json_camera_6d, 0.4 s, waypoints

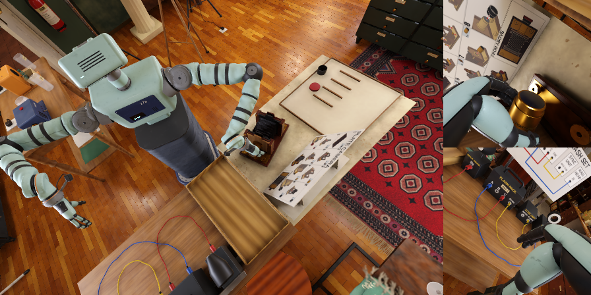R -553 267 805, 20 40 89, 50 74 -45, 81, tips 13 -10 103, 18 89 104, 3 90 105. L 167 11 1000, 26 -6 96, -86 -46 21, 51, tips 13 -7 105, 20 -71 105, 5 -71 106. Base. Camera 1037, -20 -40 -89
{"right": {"position": [-0.553, 0.267, 0.805], "rotation": [0.844, -0.533, 0.050, 0.497, 0.744, -0.447], "gripper": 0.081, "thumb": [0.013, -0.010, 0.103], "index": [0.018, 0.089, 0.104], "middle": [0.003, 0.090, 0.105]}, "left": {"position": [0.167, 0.011, 1.000], "rotation": [-0.433, 0.885, 0.172, -0.862, -0.463, 0.207], "gripper": 0.051, "thumb": [0.013, -0.007, 0.105], "index": [0.020, -0.071, 0.105], "middle": [0.005, -0.071, 0.106]}, "base": [0.000, 0.000, 0.000]}

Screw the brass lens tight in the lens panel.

{"right": {"position": [-0.553, 0.267, 0.805], "rotation": [0.844, -0.534, 0.049, 0.496, 0.744, -0.447], "gripper": 0.081, "thumb": [0.013, -0.010, 0.103], "index": [0.018, 0.089, 0.104], "middle": [0.003, 0.090, 0.105]}, "left": {"position": [0.165, 0.011, 1.000], "rotation": [-0.313, 0.943, 0.110, -0.796, -0.324, 0.511], "gripper": 0.052, "thumb": [0.012, -0.006, 0.105], "index": [0.020, -0.071, 0.105], "middle": [0.005, -0.071, 0.106]}, "base": [0.000, 0.000, 0.000]}
